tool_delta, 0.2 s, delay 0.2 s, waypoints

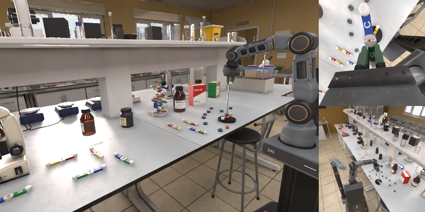R 463 172 1216, 9 91 41, 98 0 -20, 17. Base. Camera 1369, -1 26 97, 100 5 0

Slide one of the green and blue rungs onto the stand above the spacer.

R499497513500501501483 B500500500
